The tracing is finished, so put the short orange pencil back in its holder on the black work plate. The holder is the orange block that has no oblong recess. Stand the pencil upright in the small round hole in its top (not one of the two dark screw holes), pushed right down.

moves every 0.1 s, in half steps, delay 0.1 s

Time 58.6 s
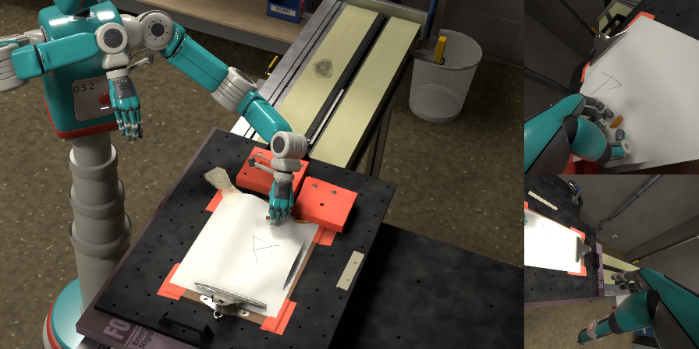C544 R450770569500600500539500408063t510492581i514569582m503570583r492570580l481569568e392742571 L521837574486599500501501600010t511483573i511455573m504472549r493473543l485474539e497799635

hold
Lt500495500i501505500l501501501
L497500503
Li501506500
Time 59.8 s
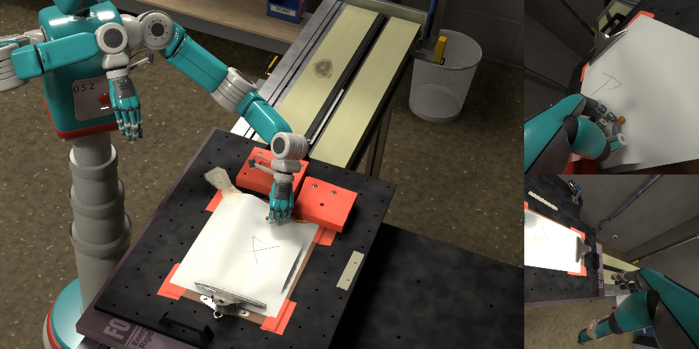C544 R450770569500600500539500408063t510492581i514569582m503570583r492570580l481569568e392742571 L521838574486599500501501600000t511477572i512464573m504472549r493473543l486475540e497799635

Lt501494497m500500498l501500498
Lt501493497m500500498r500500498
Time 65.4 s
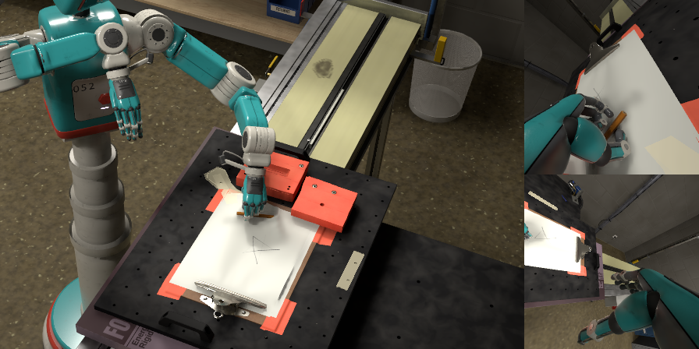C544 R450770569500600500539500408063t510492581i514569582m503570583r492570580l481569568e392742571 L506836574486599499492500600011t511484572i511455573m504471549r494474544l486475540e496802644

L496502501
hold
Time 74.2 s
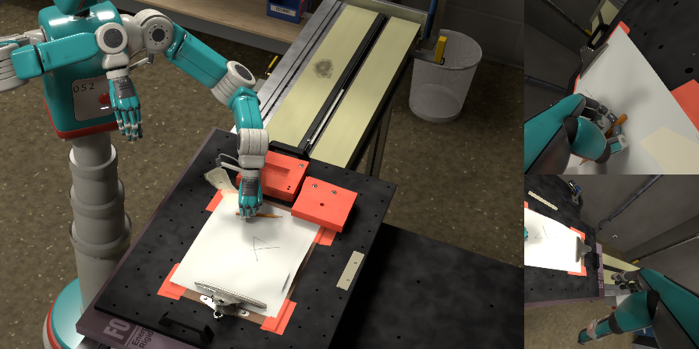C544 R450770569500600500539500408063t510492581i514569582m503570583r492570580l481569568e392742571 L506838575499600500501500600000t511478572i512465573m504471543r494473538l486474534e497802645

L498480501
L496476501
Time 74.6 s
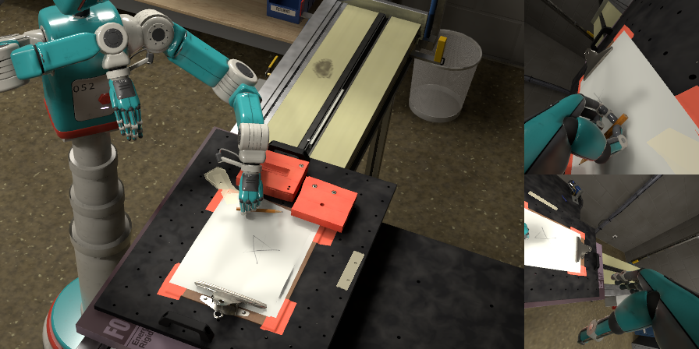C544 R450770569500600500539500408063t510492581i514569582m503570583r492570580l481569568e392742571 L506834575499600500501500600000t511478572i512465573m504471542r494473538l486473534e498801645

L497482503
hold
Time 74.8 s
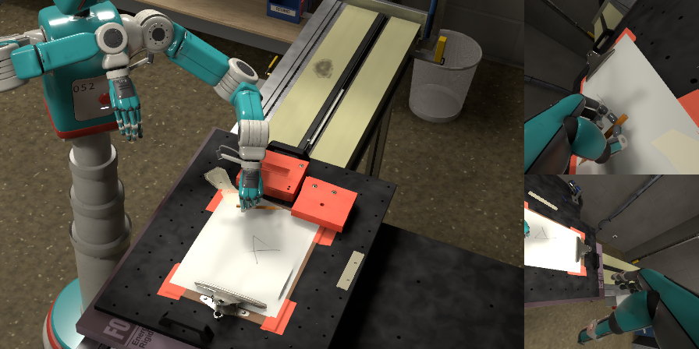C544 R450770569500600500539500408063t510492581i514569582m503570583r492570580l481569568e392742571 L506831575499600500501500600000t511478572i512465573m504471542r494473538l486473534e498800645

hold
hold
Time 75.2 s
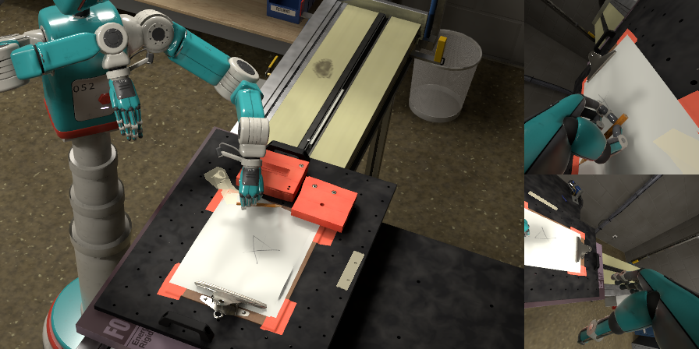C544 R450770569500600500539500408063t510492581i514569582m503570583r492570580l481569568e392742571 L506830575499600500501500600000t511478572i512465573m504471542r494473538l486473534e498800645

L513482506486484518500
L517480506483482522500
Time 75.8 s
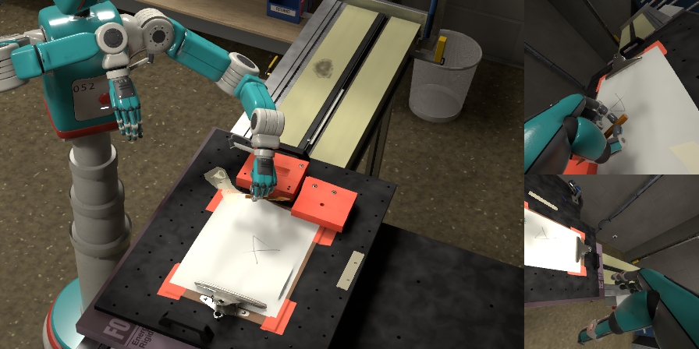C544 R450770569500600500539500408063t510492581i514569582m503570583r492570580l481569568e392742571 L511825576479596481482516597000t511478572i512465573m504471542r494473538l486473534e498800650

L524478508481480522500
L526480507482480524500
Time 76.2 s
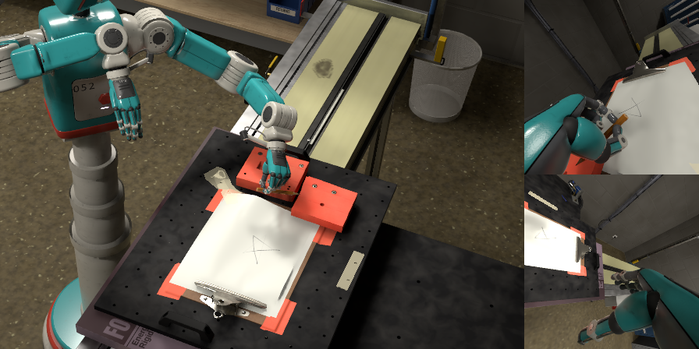C544 R450770569500600500539500408063t510492581i514569582m503570583r492570580l481569568e392742571 L517820576467587464464524590000t511478572i512465573m504471542r494473538l486473534e498800652

L529480508479480523500
L529480508479480523500
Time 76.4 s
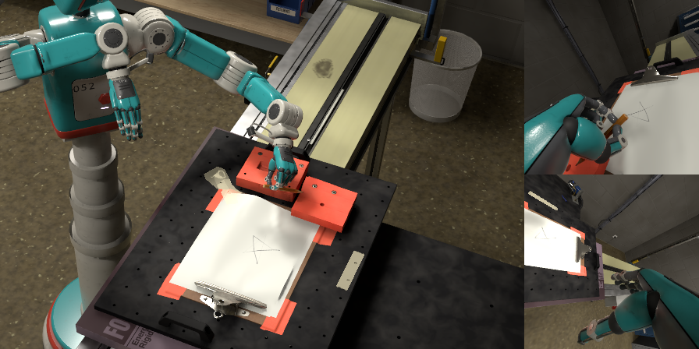C544 R450770569500600500539500408063t510492581i514569582m503570583r492570580l481569568e392742571 L520818577463581455455527585000t511478572i512465573m504471542r494473538l486473534e497801653

L529482508481480522500
L529482508482480524500
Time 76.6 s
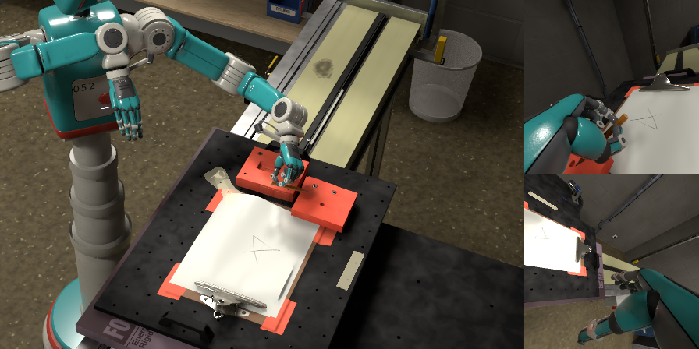C544 R450770569500600500539500408063t510492581i514569582m503570583r492570580l481569568e392742571 L524816577460574446447529579000t511478572i512465573m504471542r494473538l486473534e496802653

L528484506482480524500
L528484506481480522500
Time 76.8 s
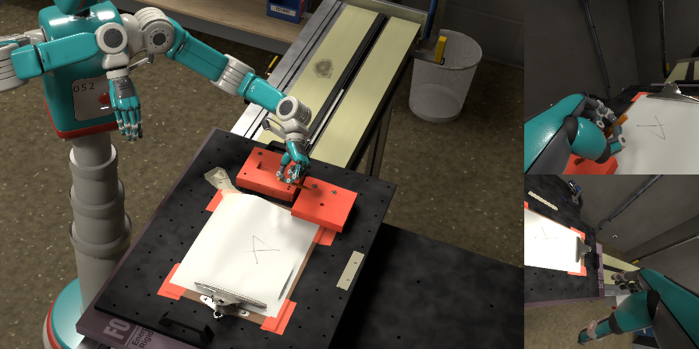C544 R450770569500600500539500408063t510492581i514569582m503570583r492570580l481569568e392742571 L527814578458567438439529573000t511478572i512465573m504471542r494473538l486473534e496803653

L529486508479480523500
L529488508479480523500
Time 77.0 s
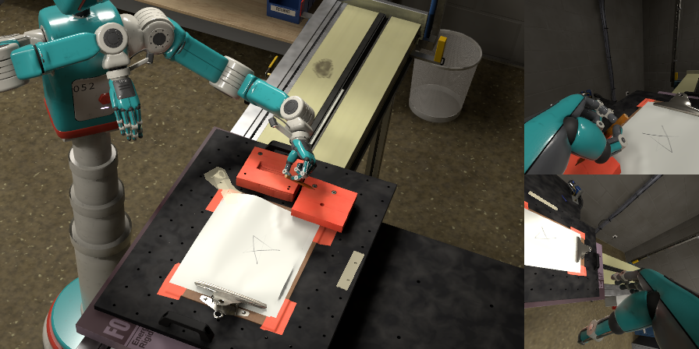C544 R450770569500600500539500408063t510492581i514569582m503570583r492570580l481569568e392742571 L531812578457558431431528566000t511478572i512465573m504471542r494473538l486473534e495804652

L526488507481480522500
L526488507481478522500
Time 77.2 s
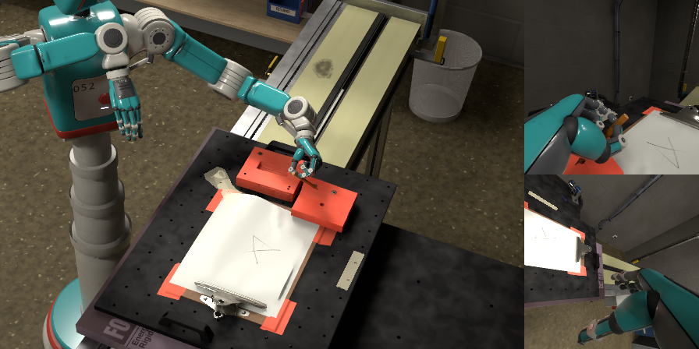C544 R450770569500600500539500408063t510492581i514569582m503570583r492570580l481569568e391742571 L534811579458549423424527559000t511478572i512465573m504471542r494473538l486473534e495805651

L526490507482478524500
L524492506482480524500
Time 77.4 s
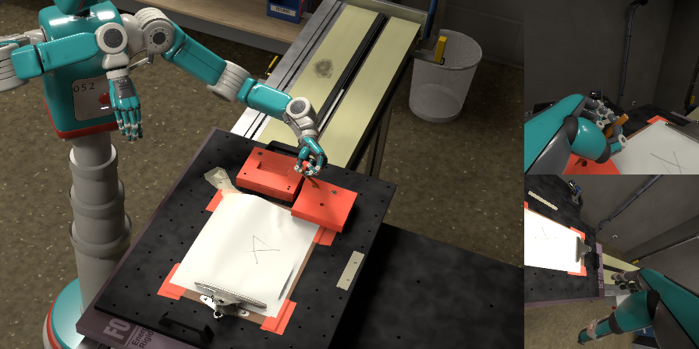C544 R450770569500600500539500408063t510492581i514569582m503570583r492570580l481569568e391742571 L537810579461540417417524551000t511478572i512465573m504471542r494473538l486473534e494805650

L522494506481480522500
L519494505479480523500
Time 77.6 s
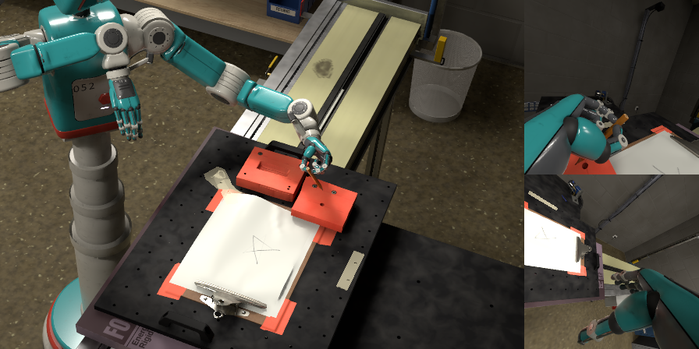C544 R450770569500600500539500408063t510492581i514569582m503570583r492570580l481569568e391742571 L541809580464530412412519543000t511478572i512465573m504471542r494473538l486473534e494806649

L519496505479480523500
L517498504481480522500
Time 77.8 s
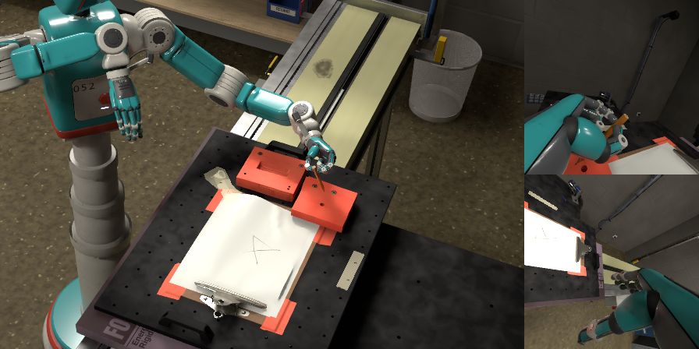C544 R450770569500600500539500408063t510492581i514569582m503570583r492570580l481569568e391742571 L543808580468520407407514535000t511478572i512465573m504471542r494473538l486473534e493807648

L515498505481480522500
L512498504481480522500
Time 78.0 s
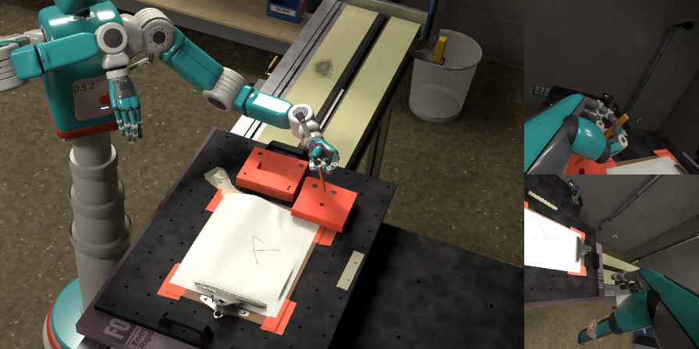C544 R450770569500600500539500408063t510492581i514569582m503570583r492570580l481569568e391742571 L546808580474511404404509527000t511478572i512465573m504471542r494473538l486473534e492808646

L508500503484484519500
L503498503488488513500
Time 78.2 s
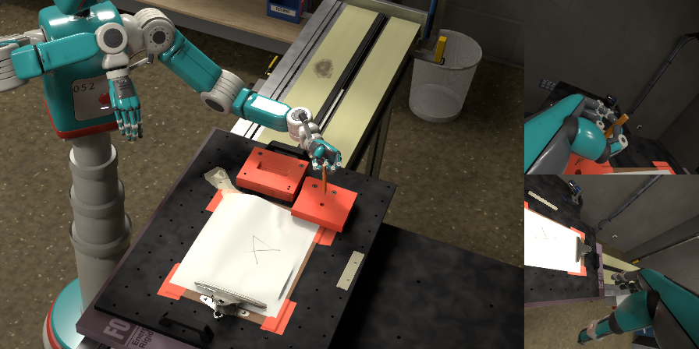C544 R450770569500600500539500408063t510492581i514569582m503570583r492570580l481569568e392742571 L548808580480502402402502520000t511478572i512465573m504471542r494473538l486473534e491809646

hold
L496498501499498503500
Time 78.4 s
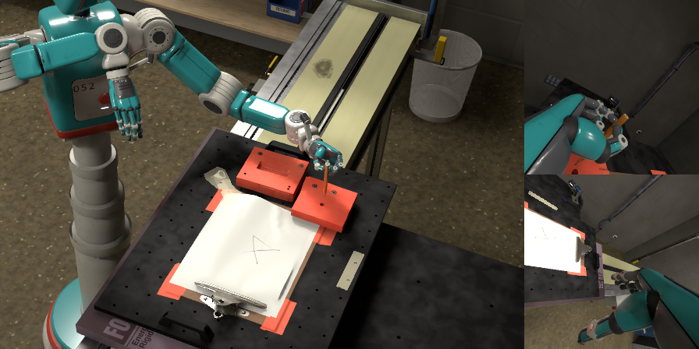C544 R450770569500600500539500408063t510492581i514569582m503570583r492570580l481569568e392742571 L549808581485497401401497515000t511478572i512465573m504471542r494473538l486473534e490810645

hold
hold
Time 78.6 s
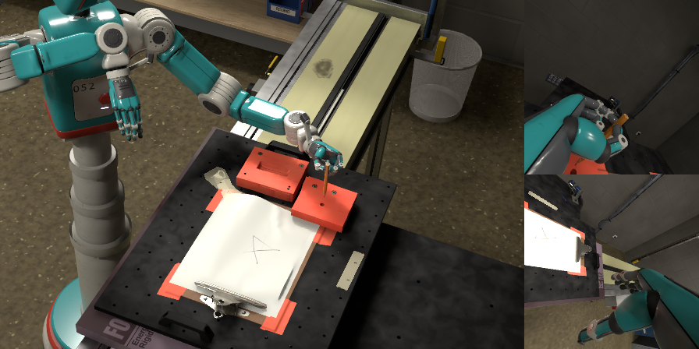C544 R450770569500600500539500408063t510492581i514569582m503570583r492570580l481569568e392742571 L549808581486496401401496515000t511478572i512465573m504471542r494473538l486473534e490810645

L496502501496500500500
L496506501492500501500
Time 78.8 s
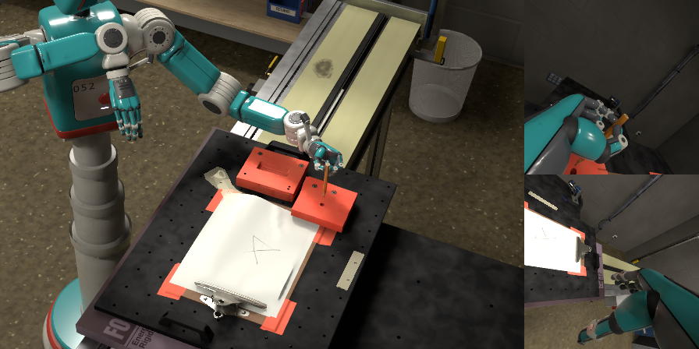C544 R450770569500600500539500408063t510492581i514569582m503570583r492570580l481569568e392742571 L549808581486496401401496514000t511478572i512465573m504471542r494473538l486473534e490810645

L496508500491500504500
L496510500493500503500
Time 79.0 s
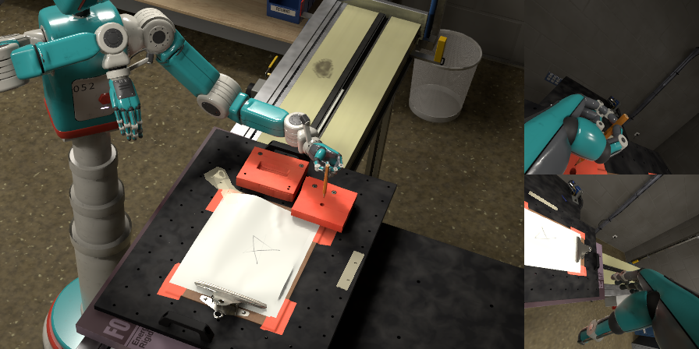C544 R450770569500600500539500408063t510492581i514569582m503570583r492570580l481569568e392742571 L549809581486493401401496515000t511478572i512465573m504471542r494473538l486473534e489811643

L496510501
L496510501498500501500
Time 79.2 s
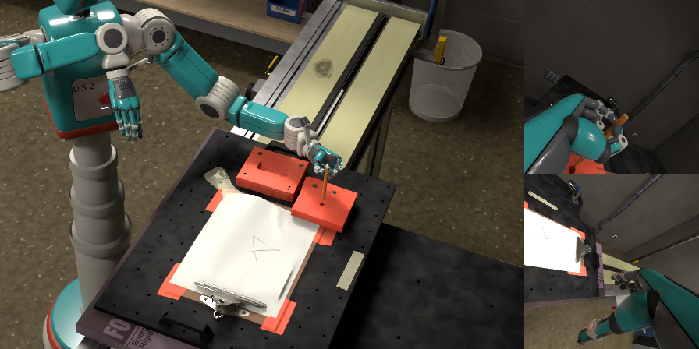C544 R450770569500600500539500408063t510492581i514569582m503570583r492570580l481569568e392742571 L549810580486490402401495515000t511478572i512465573m504471542r494473538l486473534e488811642

L496510501
L496508501
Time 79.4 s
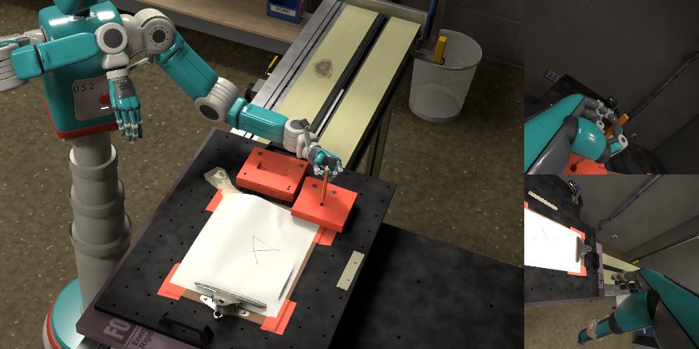C544 R450770569500600500539500408063t510492581i514569582m503570583r492570580l481569568e392742571 L549811580486489402401495515000t511478572i512465573m504471542r494473538l486473534e488811641

L494504502
hold
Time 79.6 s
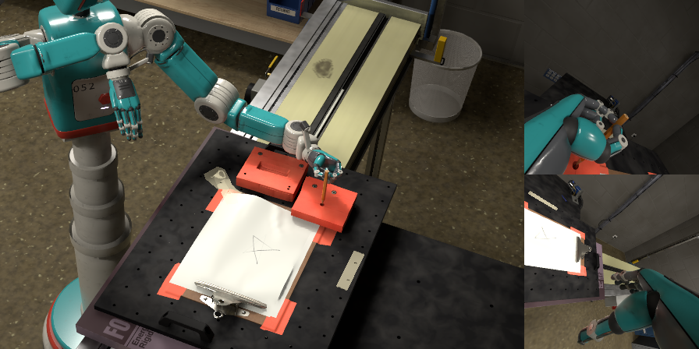C544 R450770569500600500539500408063t510492581i514569582m503570583r492570580l481569568e392742571 L549813580486489402401495515000t511478572i512465573m504471542r494473538l486473534e488811640

L496498501
hold
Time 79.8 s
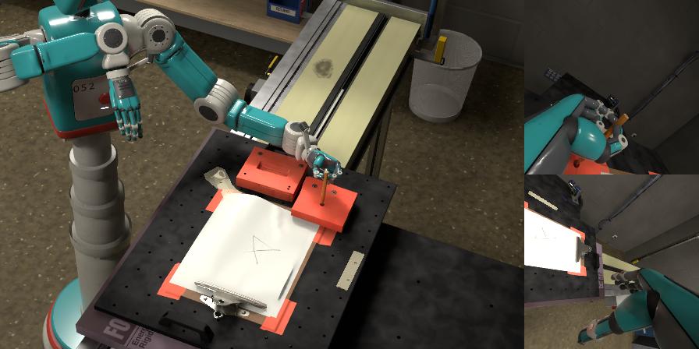C544 R450770569500600500539500408063t510492581i514569582m503570583r492570580l481569568e392742571 L549813580486489402401495515000t511478572i512465573m504471542r494473538l486473534e488812640

hold
L496500501
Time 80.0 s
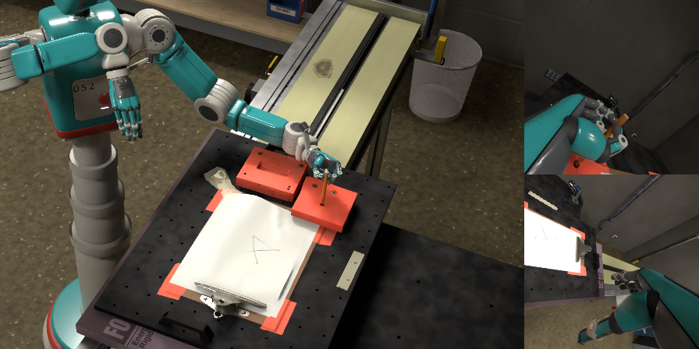C544 R450770569500600500539500408063t510492581i514569582m503570583r492570580l481569568e392742571 L549813580486489402401495515000t511478572i512465573m504471542r494473538l486473534e488811640

L496504501
L496506501
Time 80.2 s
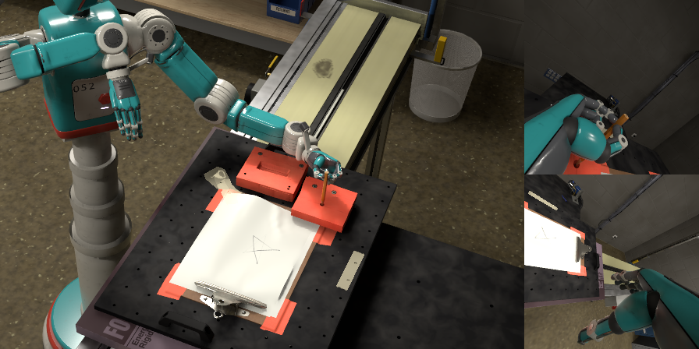C544 R450770569500600500539500408063t510492581i514569582m503570583r492570580l481569568e392742571 L549813580486489402401495515000t511478572i512465573m504471542r494473538l486473534e488811640

L494506502502500499500
L494506502504500499500
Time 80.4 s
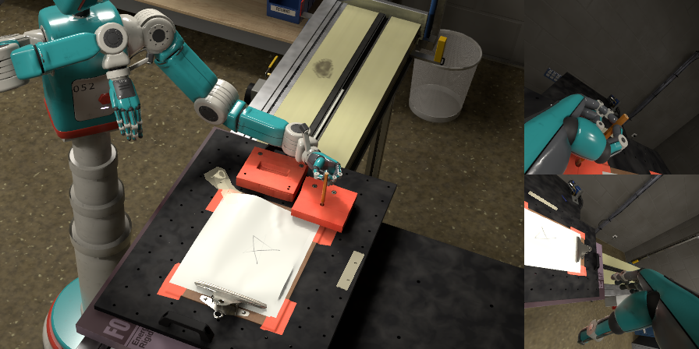C544 R450770569500600500539500408063t510492581i514569582m503570583r492570580l481569568e392742571 L549814580486489402401495515000t511478572i512465573m504471542r494473538l486473534e488811639

L496506501507500497500
L496506501509500496500
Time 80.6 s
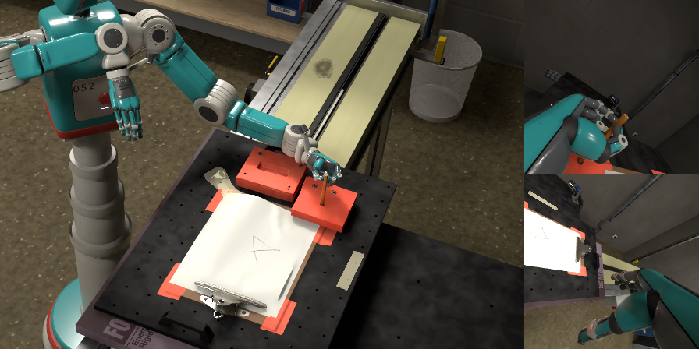C544 R450770569500600500539500408063t510492581i514569582m503570583r492570580l481569568e392742571 L549815580486490401401495515000t511478572i512465573m504471542r494473538l486473534e488811639

L497506503510500498500
L497506503508502499500
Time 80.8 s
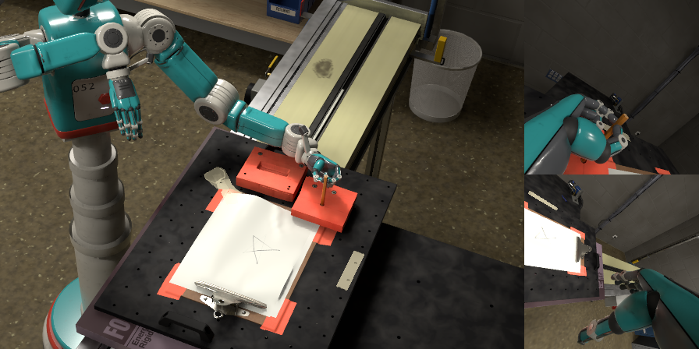C544 R450770569500600500539500408063t510492581i514569582m503570583r492570580l481569568e392742571 L549816580486494401401496514000t511478572i512465573m504471542r494473538l486473534e488811640

L496506501506500500500
L496508501506500500500
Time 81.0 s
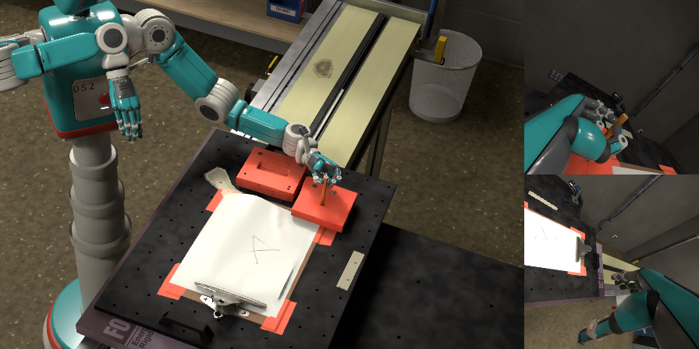C544 R450770569500600500539500408063t510492581i514569582m503570583r492570580l481569568e392742571 L549817580485497401401496515000t511478572i512465573m504471542r494473538l486473534e488811640

L496508501508500499500
L496504501
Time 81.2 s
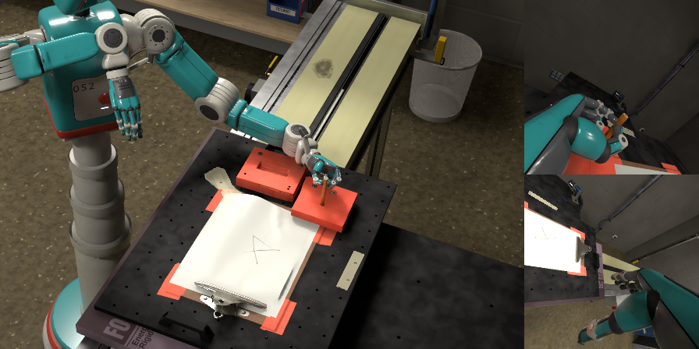C544 R450770569500600500539500408063t510492581i514569582m503570583r492570580l481569568e392742571 L549819580485499401401495515000t512478572i512465573m504471542r494473538l486473534e488811640

L494502502504500499500
hold
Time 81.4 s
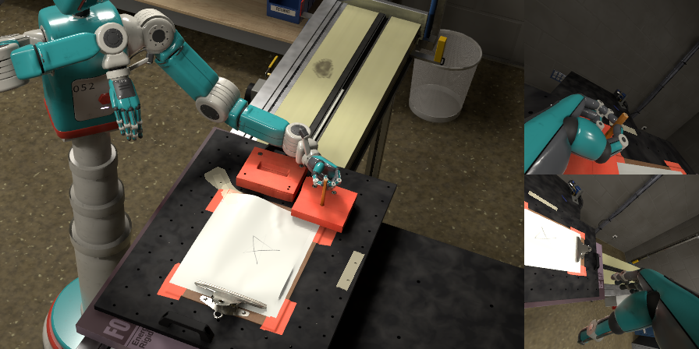C544 R450770569500600500539500408063t510492581i514569582m503570583r492570580l481569568e392742571 L549819580485502401401495515000t512478572i512465573m504471542r494473538l486473534e489811641

hold
hold
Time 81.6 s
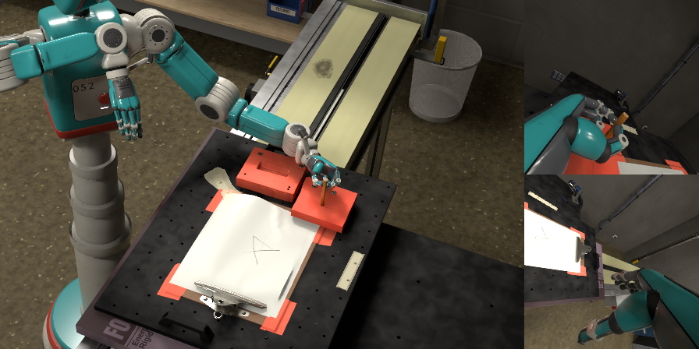C544 R450770569500600500539500408063t510492581i514569582m503570583r492570580l481569568e392742571 L549819580485503401401496515000t512478572i512465573m504471542r494473538l486473534e489811641

hold
Lt500496498i501503498
Lt500501500i500501500
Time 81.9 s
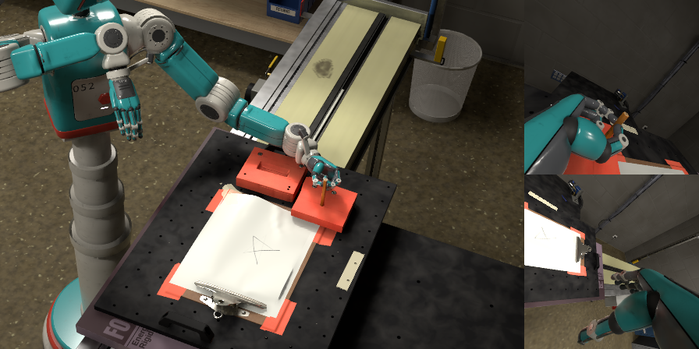C544 R450770569500600500539500408063t510492581i514569582m503570583r492570580l481569568e392742571 L549819580485503401401496515000t512478572i512465573m504471542r494473538l486473534e489811641

Lt500502500i500498500
Lt499504500i499496500
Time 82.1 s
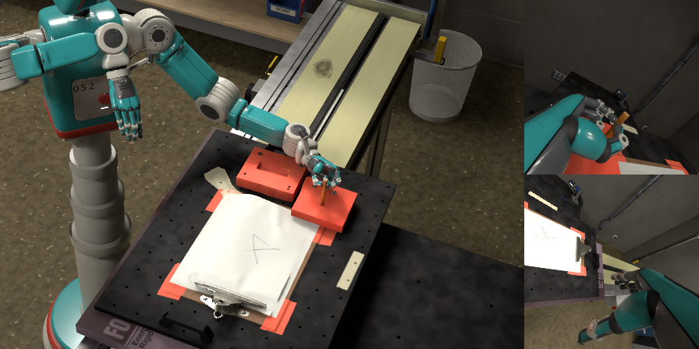C544 R450770569500600500539500408063t510492581i514569582m503570583r492570580l481569568e392742571 L549820580485503401401496515000t512478572i513465573m504471542r494473538l486473534e489811641

Lt499509500i498487499m500500502r500500501l500500501
Lt498513501i498483500m500500504r500501503l500500502
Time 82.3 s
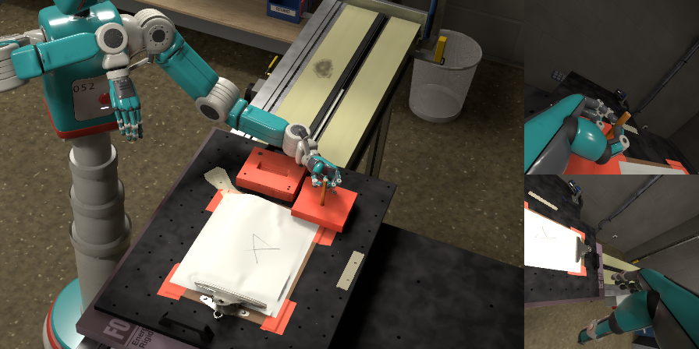C544 R450770569500600500539500408063t510492581i514569582m503570583r492570580l481569568e392742571 L549820580485503401401495515003t512480572i512464573m504471542r494473538l486473534e488811641

Lt498509501i498487500m500500505r500500502l500501502
Lt499504500m500500504r500500501l500501503
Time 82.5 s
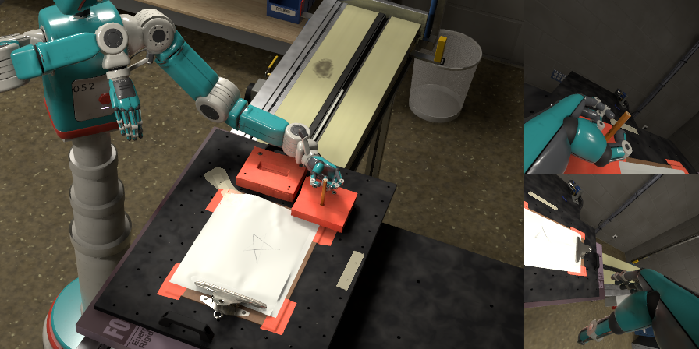C544 R450770569500600500539500408063t510492581i514569582m503570583r492570580l481569568e392742571 L549820580485503401401496515014t511487572i511454573m504471543r494473539l486473535e488811641

Lm500500503r500500501l500501503
Lm500500502
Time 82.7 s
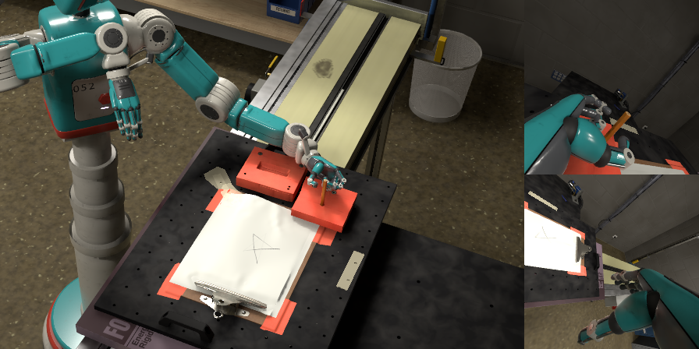C544 R450770569500600500539500408063t510492581i514569582m503570583r492570580l481569568e392742571 L549820580485503401401496515021t510491573i510448573m504471546r494473540l486474536e488811641

Lr500500501
Lr500500501l500500501
Lm500500501r500500501
Lr500500501
L496496506r500500502
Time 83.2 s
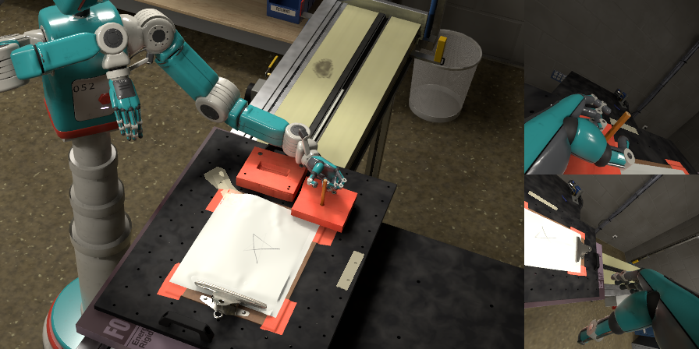C544 R450770569500600500539500408063t510492581i514569582m503570583r492570580l481569568e392742571 L549820580485503401401496515022t510491572i510447573m504471549r494473542l486474539e488811641

L498492511
L500486522
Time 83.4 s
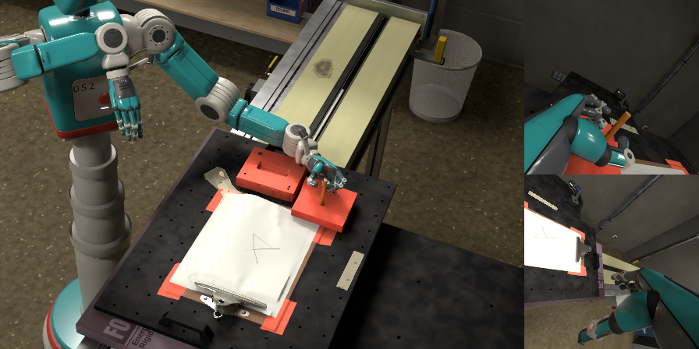C544 R450770569500600500539500408063t510492581i514569582m503570583r492570580l481569568e392742571 L549820581485503401401496515022t510491572i510447573m504471549r494473542l486474539e488811641

L501478530
L498468539
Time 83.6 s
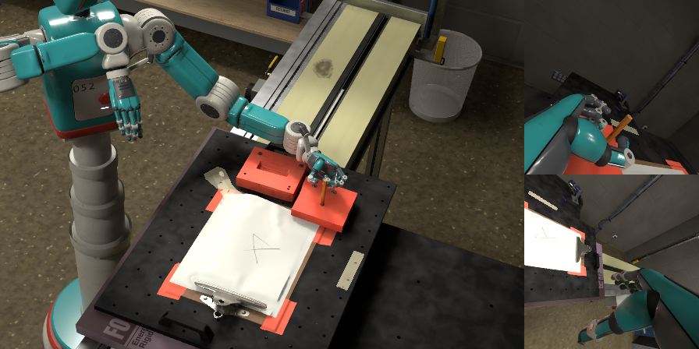C544 R450770569500600500539500408063t510492581i514569582m503570583r492570580l481569568e392742571 L549819582485503401401496515022t510491572i510447573m504471549r494473544l486474539e489811643

L496458549
L491454555
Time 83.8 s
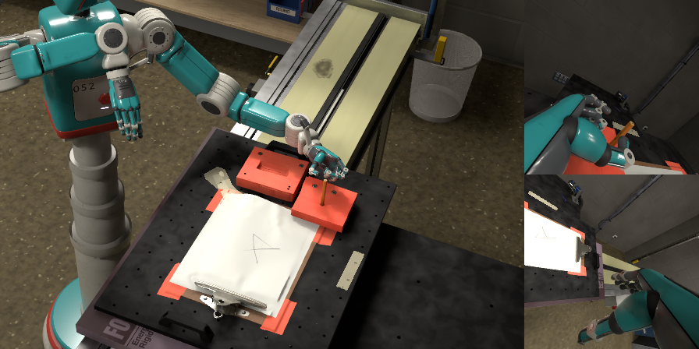C544 R450770569500600500539500408063t510492581i514569582m503570583r492570580l481569568e392742571 L549816586485503401401496515022t510491572i510447573m504471549r494473544l486474539e489811647

L487450554e502486566
L486456546e501484558
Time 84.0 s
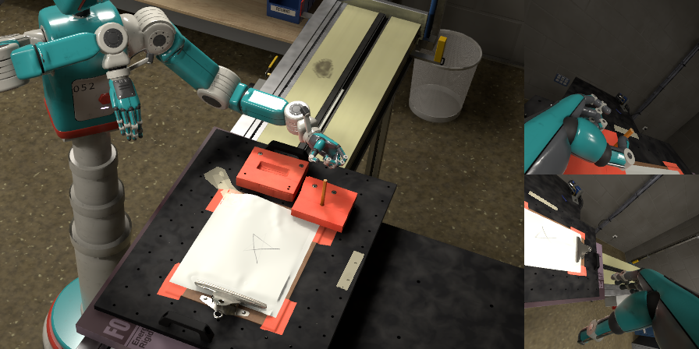C544 R450770569500600500539500408063t510492581i514569582m503570583r492570580l481569568e392742571 L549811592485503401401496515022t510491572i510447573m504471549r494473544l486474539e488811654

L487468537
L490480523
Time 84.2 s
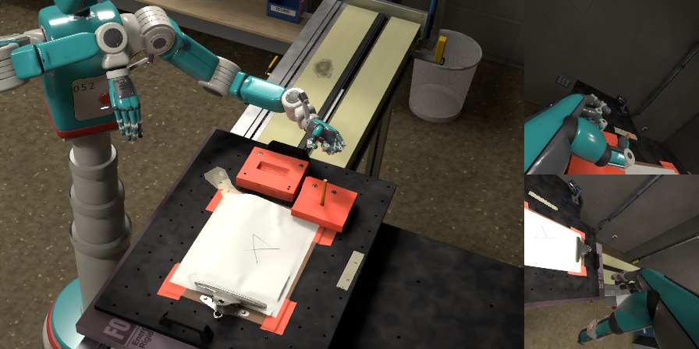C544 R450770569500600500539500408063t510492581i514569582m503570583r492570580l481569568e392742571 L548806597485503401401496514022t510491572i510447573m504471549r494473544l486474539e488809661

hold
L497496503
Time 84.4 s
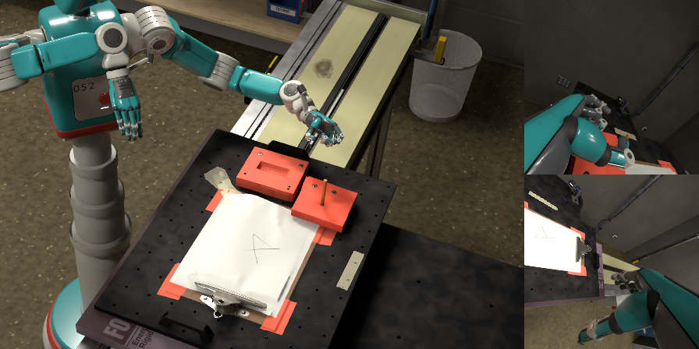C544 R450770569500600500539500408063t510492581i514569582m503570583r492570580l481569568e392742571 L547804600485503401401495515022t510491572i510447573m504471549r494473544l486474539e488808664

hold
hold
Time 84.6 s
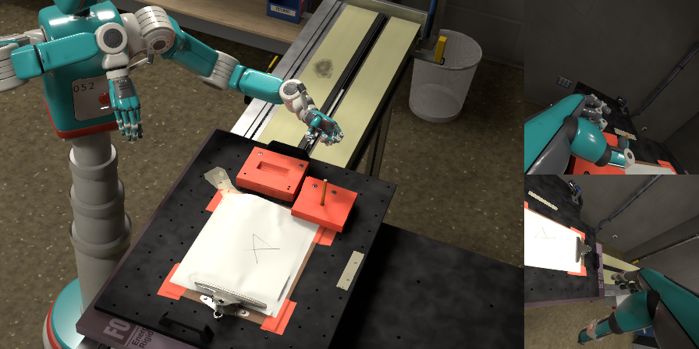C544 R450770569500600500539500408063t510492581i514569582m503570583r492570580l481569568e391742571 L547804600485503401401495515022t510491572i510447573m504471549r494473544l486474539e488808664

hold
hold
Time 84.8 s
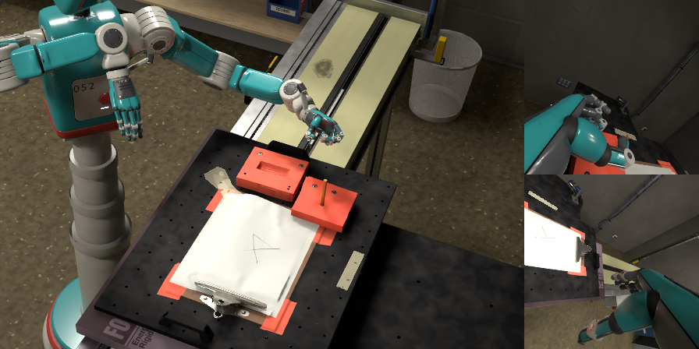C544 R450770569500600500539500408063t510492581i514569582m503570583r492570580l481569568e392742571 L547804600485503401401496515022t510491572i510447573m504471549r494473544l486474539e488808664

hold
hold
